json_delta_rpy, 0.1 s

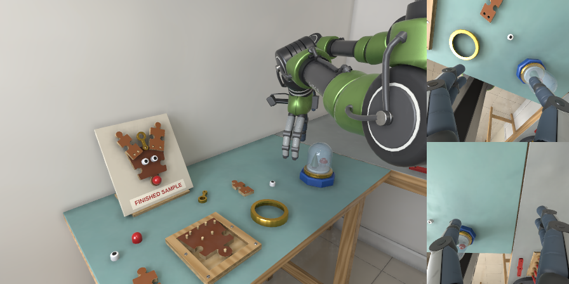R 616 -221 164, 0 0 -100, 26 -97 0, 126, tips 0 -75 146, 12 74 147, -12 74 147. L 395 40 163, 1 0 -100, 49 -87 0, 111, tips 0 65 145, 12 -64 147, -12 -63 147. Base. Camera -72 564 439, 81 -46 -36, -51 -86 -4

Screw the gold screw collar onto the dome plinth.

{"left": {"position": {"x": -5.4, "y": 23.1, "z": -3.6}, "grip": 0.89}}
